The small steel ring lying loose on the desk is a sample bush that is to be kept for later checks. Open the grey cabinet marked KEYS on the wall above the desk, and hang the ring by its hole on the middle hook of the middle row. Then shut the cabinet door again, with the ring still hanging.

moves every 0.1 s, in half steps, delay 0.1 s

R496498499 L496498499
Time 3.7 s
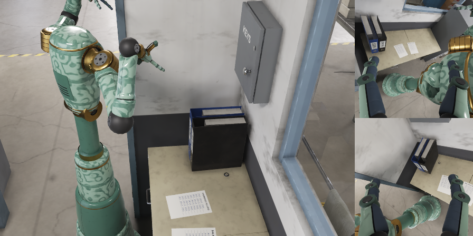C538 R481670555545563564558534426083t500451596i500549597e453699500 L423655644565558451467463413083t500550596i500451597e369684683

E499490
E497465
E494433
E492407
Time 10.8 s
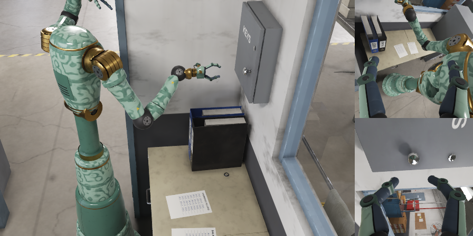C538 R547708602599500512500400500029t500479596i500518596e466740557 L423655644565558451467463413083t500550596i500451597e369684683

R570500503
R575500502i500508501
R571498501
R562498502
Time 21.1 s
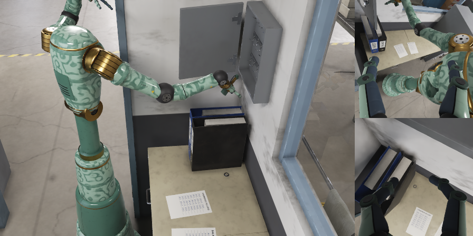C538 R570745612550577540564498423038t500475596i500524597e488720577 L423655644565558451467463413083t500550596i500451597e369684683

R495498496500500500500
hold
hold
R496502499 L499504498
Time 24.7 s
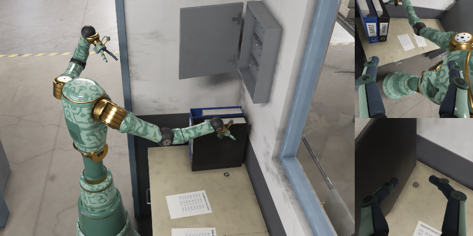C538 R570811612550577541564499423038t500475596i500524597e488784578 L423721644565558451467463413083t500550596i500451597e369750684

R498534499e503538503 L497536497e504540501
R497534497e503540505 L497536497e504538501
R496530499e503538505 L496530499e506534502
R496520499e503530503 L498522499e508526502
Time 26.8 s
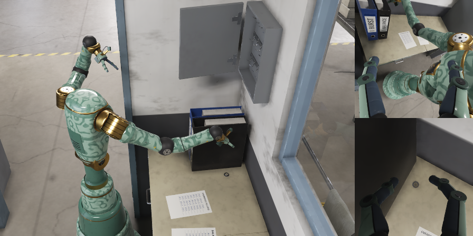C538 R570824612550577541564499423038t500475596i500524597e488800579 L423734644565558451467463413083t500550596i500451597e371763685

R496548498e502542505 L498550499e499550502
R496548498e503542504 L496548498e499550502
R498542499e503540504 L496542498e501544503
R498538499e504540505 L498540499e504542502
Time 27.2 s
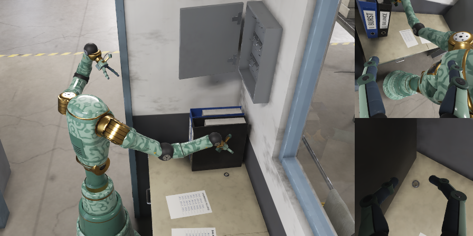C538 R570834612550577541564499423038t500475596i500524597e488809580 L423744644565558451467463413083t500550596i500451597e370773685

R496538498e503542504 L498540499e505544503
R496538498e503540504 L498538499e505542503
R498536499e504538505 L496536498e503538504
R498536499e504540505 L496538498e503540504
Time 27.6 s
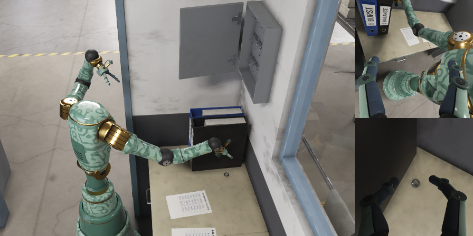C538 R570842612550577541564499423038t500475596i500524597e488816580 L423752644565558451467463413083t500550596i500451597e371780686

R496538498e503542504 L496540498e504542505
R496536498e503540504 L498538499e505540503
R498536499e504538505 L499536497e504540505
R498536499e504540505 L497536496e504540505
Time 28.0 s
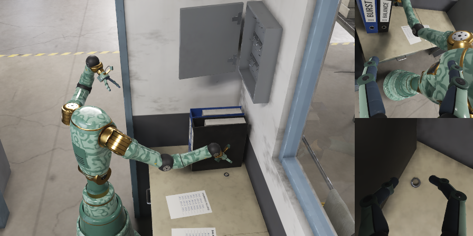C538 R570851612550577541564499423038t500475596i500524597e488828580 L423761644565558451467463413083t500550596i500451597e372790687

R496536498e504542505 L496538498e504540505
R496536498e503542504 L496538498e504542505
R498536499500500500500e504540505 L496538498e504540505
R498532499e503540506 L496534498e506538506
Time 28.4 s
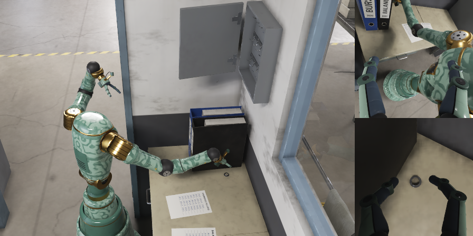C538 R570858612550577541564499423038t500475596i500524597e488835581 L423768644565558451467463413083t500550596i500451597e372796687

R498524499e505538507 L498524499e509530505
Re504524505 L497512496e507516504
hold
hold
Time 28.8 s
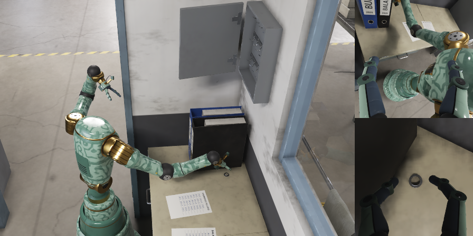C538 R570863612549577541564499423038t500475596i500524597e488843582 L423773644565558451467463413083t500550596i500451597e373802688

hold
hold
hold
E500520
hold
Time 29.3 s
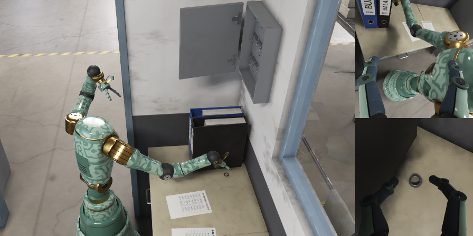C538 R570863612549577541564499423038t500475596i500524597e488843582 L423773643565558451467463413083t500550596i500451597e373802688

hold
hold
hold
hold
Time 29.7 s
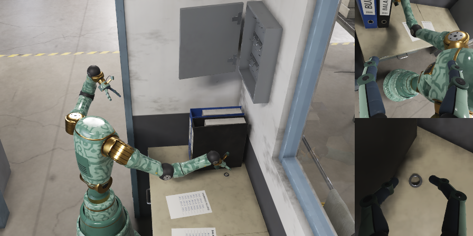C538 R570863612549577541564499423038t500475596i500524597e488843582 L423773643565558451467463413083t500550596i500451597e373802688

R498508499
R499520497
R501534498502502501500
R502546501502504501500
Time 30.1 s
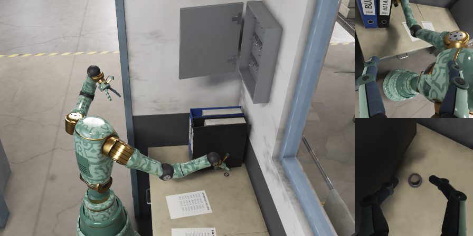C538 R570866612549577541564500423038t500475596i500524597e488843581 L423773643565558451467463413083t500550596i500451597e373802688

R500546500
R500540500501502498500
R498530499
R498522499
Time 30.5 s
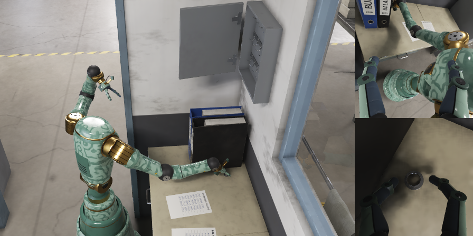C538 R571876612551576540562500422038t500475596i500524597e487844581 L423773643565558451467463413083t500550596i500451597e373802688

R498514499
R498506499
hold
R496504498499500502500
Rt500506500i500494500
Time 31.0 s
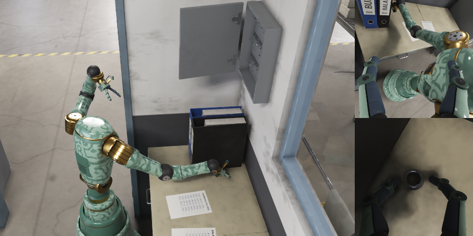C538 R571877612551576540562500422038t500475596i500524596e487844581 L422773644565558451467463413083t500550596i500451597e373802688

Rt500512500i500488500
hold
Rt500503499i500496499
Rt500510497i500489496
Rt500515495i500483493
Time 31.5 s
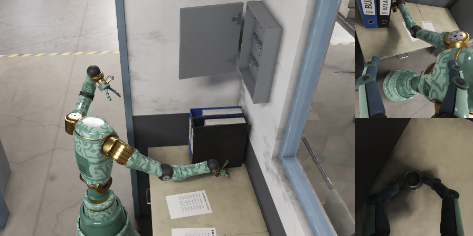C538 R571877613551576540562500422021t500482596i500514596e487844581 L422773644565558451467463413083t500550596i500451597e373802688

Rt500516495i500482493
Ri500482492
R499502497
Ri500481491
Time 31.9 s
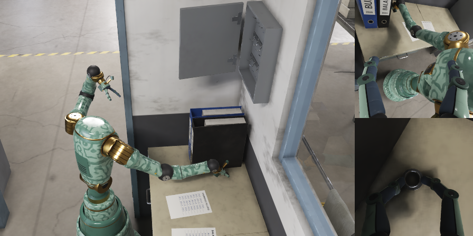C538 R571877613551576540562500422018t500484596i500513596e487844581 L422773644565558451467463413083t500550596i500451597e373802688

R498498499
R496490498
R496478498
R498458499t500508498i500485494
R498446499t500504499i500490496
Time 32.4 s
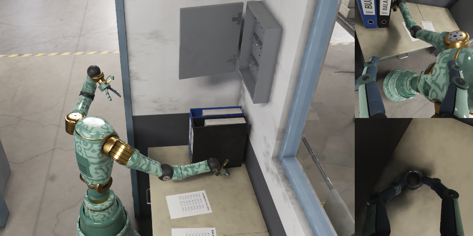C538 R571873613550577540562500422018t500485596i500514596e487844581 L423773643565558451467463413083t500550596i500451597e373802688

R498450499
R498462499
R498476499
hold
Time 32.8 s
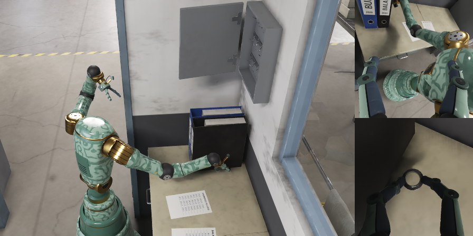C538 R571865613550577540562500422019t500484596i500514596e488843582 L423773643565558451467463413083t500550596i500451597e373802688

hold
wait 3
R498500499
hold
hold
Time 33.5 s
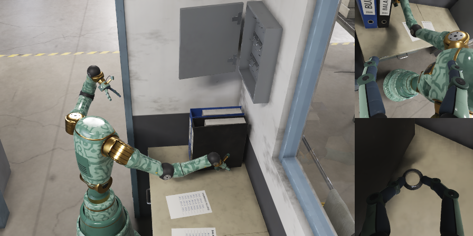C538 R571865613550577540562500422019t500484596i500514596e488843582 L423773643565558451467463413083t500550596i500451597e373802688

hold
R498496499 L498498499
R498490499e501488503 L498492499e501496498
R498482499e501478503 L496482498e501488498
R498474499e501470503 L496474498e499480497
R496466498e501462503 L496468498e497472496
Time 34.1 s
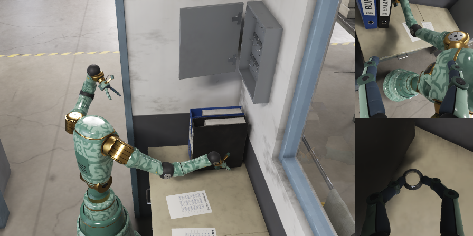C538 R571863613550577540562500422019t500484596i500514596e488841582 L423771644565558451467463413083t500550596i500451597e373800688

R496460498e500454500 L496462498e497466496
R498454499e500450500 L496456498e498460495
R498448499e502450501 L499448497e502454496
R498450499e501452503 L498450499e502456496
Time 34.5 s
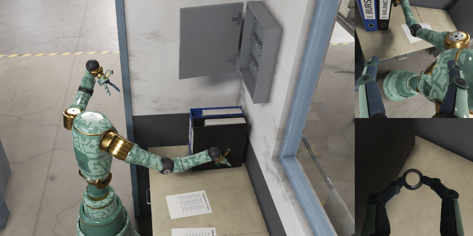C538 R571855613550576540562500422019t500484596i500514596e488832582 L422763643565558451467463413083t500550596i500451597e373792687

R498454499e501454503 L498456499e500462496
R496458498e500456500 L498460499e500464496
R496458498e500454500 L498460499e499464497
R498460499e500452500 L496462498e497464496
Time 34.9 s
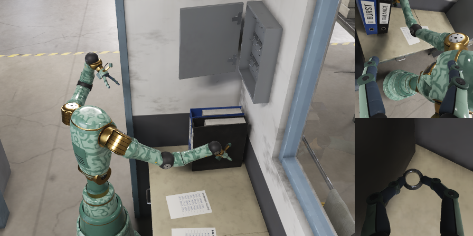C538 R571844613550577540562500422019t500484596i500514596e488820582 L422752643565558451467463413083t500550596i500451597e373781686

R498458499e502452501 L496460498e497464496
R496458498e500454500 L498460499e499464497
R496456498e500454500 L498458499e500460496
R498458499e501452503 L498458499e499462497
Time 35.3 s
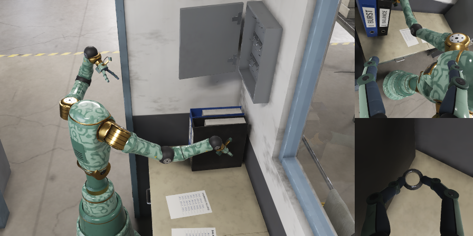C538 R571836613550577540562500422019t500484596i500514596e488811582 L422744643565558451467463413083t500550596i500451597e372772686

R498458499e501452503 L496458498e499462497
R498460499e500454500 L496460498e499464497
R496460498e500456500 L497460496e499464497
R496458498e500456500 L499460497e499464497
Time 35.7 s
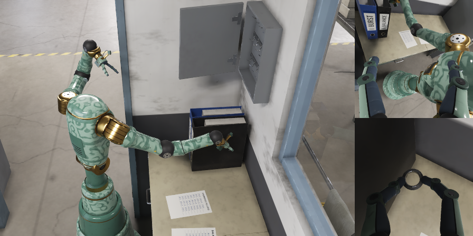C538 R571828613550577540562500422019t500484596i500514596e488804582 L422736643565558451467463413083t500550596i500451597e372766685

R498458499e502454501 L498460499e499464497
R498460499e502454501 L498460499e499464497
R496460498e502454501 L496460498e499464497
R496460498e500454500 L496460498e499464497
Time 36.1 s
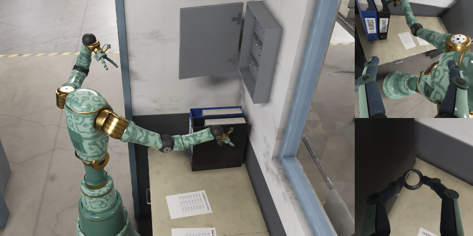C538 R571820613550577540562500422019t500484596i500514596e488795581 L423728643565558451467463413083t500550596i500451597e372757685

R496460498e502454501 L496462498e499466497
R496456498e501454503 L498460499e501462498
R498458499e501454503 L498460499e499462497
R498458499e502454501 L498458499e501462498
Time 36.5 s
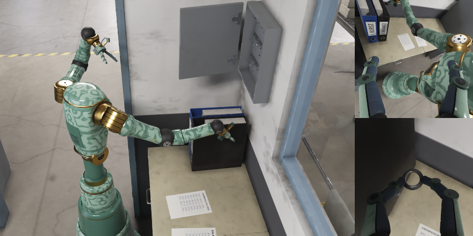C538 R571811613550577540562500422019t500484596i500514596e488786581 L423719643565558451467463413083t500550596i500451597e372749684

R496460498e502456501 L496460498e501464498
R496460498e500456500 L496460498e501464498
R496460498e502456501 L496462498e498464499
R496458498e502454501 L498460499e501462498
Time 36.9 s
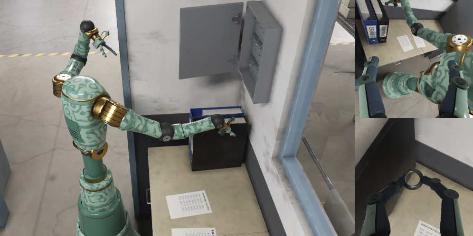C538 R571802613550577540562500422019t500484596i500514596e488774581 L423710643565558451467463413083t500550596i500451597e371739684

R496458498e502452501 L498458499e501462498
R498456499e502452501 L498456499e501460498
R498456499e502454501 L496458498e500462500
R496460498e501456503 L496462498e498464499
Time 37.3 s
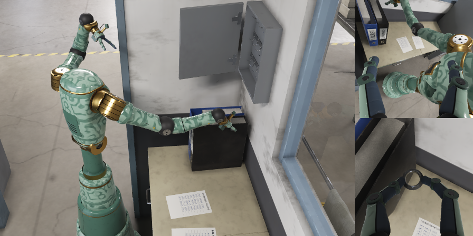C538 R571795613550577540562500422019t500484596i500514596e488767581 L423702644565558451467463413083t500550596i500451597e371732684

R496464498e501456503 L496464498e498466499
R496468498e502458501 L496470498e498470499
R496474498e502462501 L498476499e496478498
R496484498e502474501 L498484499
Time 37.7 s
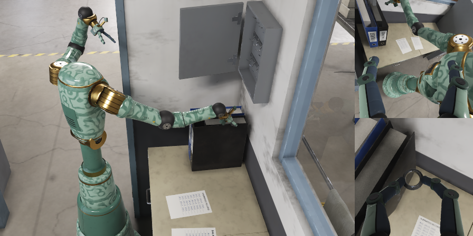C538 R571787613550577540562500422019t500484596i500514596e488759581 L423695644565558451467463413083t500550596i500451597e371725683

R496492500 L496492498
hold
hold
hold
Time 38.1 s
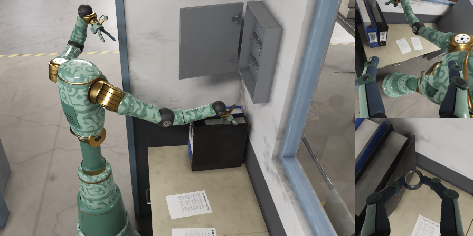C538 R571786613550577540562500422019t500484596i500514596e488756581 L423693644565558451467463413083t500550596i500451597e370723683

R497486501503502495500
R496472503506504489500
R494454506510504482500
R493440508513506475500
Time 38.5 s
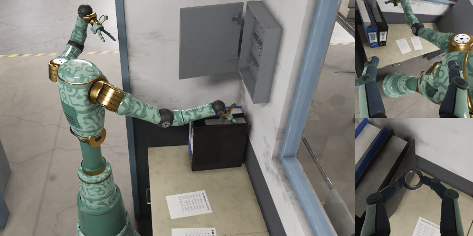C538 R571782613555573541561499421019t500484596i500514596e486759582 L423693644565558451467463413083t500550596i500451597e370723683

R493428510515508472500
R492422511516508470500
R492418514516508470500
R495416513516508470500
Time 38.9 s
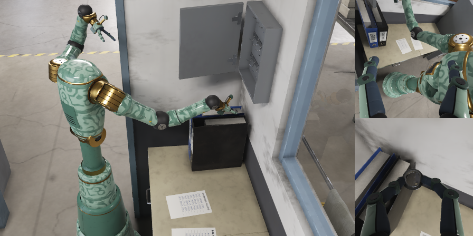C538 R570766616571555545556496417019t500484596i500514596e481763584 L423693644565558451467463413083t500550596i500451597e370723683

R495412513516508470500
R494410515518508471500
R497408514519508469500
R499404515517508468500
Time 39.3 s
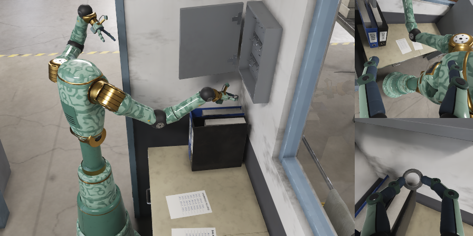C538 R570748619583532546550495413019t500484596i500514596e479762589 L423693644565558451467463413083t500550596i500451597e370723683

R500402516516508470500
R502404517516508470500
R507404517516508470500
R509404516516508470500
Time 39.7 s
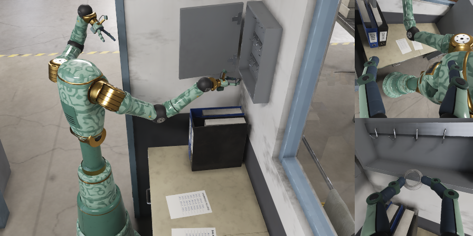C538 R571729623589510544544495410019t500484596i500514596e480759593 L423693644565558451467463413083t500550596i500451597e370723683

R509406516516508470500
R509408516516508470500
R509412516516508470500
R508422514515508472500
